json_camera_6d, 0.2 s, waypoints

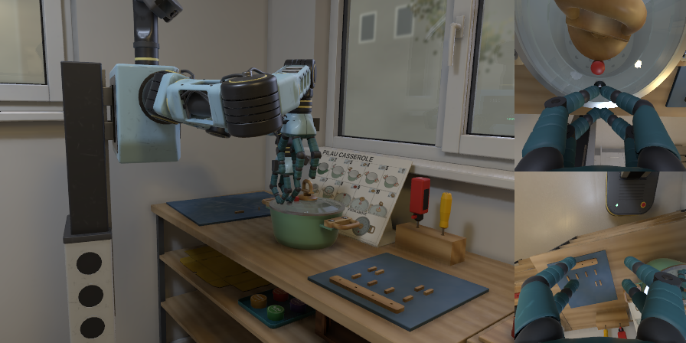R 93 -2 984, -1 99 16, -37 -16 92, 65, tips 19 -41 131, 19 40 131, -19 40 131, -19 -40 131. L 85 84 1292, -1 99 16, 58 14 -80, 0, tips 18 8 129, 19 -8 129, -19 -6 131, -19 6 131. Base. Camera 446, 1 -99 -16
{"right": {"position": [0.093, -0.002, 0.984], "rotation": [-0.929, 0.046, -0.367, -0.369, -0.155, 0.916], "gripper": 0.065, "thumb": [0.019, -0.041, 0.131], "index": [0.019, 0.040, 0.131], "middle": [-0.019, 0.040, 0.131], "ring": [-0.019, -0.040, 0.131]}, "left": {"position": [0.085, 0.084, 1.292], "rotation": [0.813, -0.086, 0.576, 0.582, 0.141, -0.801], "gripper": 0.000, "thumb": [0.018, 0.008, 0.129], "index": [0.019, -0.008, 0.129], "middle": [-0.019, -0.006, 0.131], "ring": [-0.019, 0.006, 0.131]}, "base": [0.000, 0.000, 0.000]}

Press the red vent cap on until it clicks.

{"right": {"position": [0.093, -0.002, 0.984], "rotation": [-0.929, 0.047, -0.366, -0.369, -0.154, 0.917], "gripper": 0.065, "thumb": [0.019, -0.041, 0.131], "index": [0.019, 0.041, 0.131], "middle": [-0.019, 0.041, 0.131], "ring": [-0.019, -0.040, 0.131]}, "left": {"position": [0.085, 0.084, 1.292], "rotation": [0.813, -0.085, 0.576, 0.582, 0.141, -0.801], "gripper": 0.000, "thumb": [0.019, 0.005, 0.129], "index": [0.019, -0.004, 0.128], "middle": [-0.019, 0.002, 0.127], "ring": [-0.019, -0.003, 0.127]}, "base": [0.000, 0.000, 0.000]}
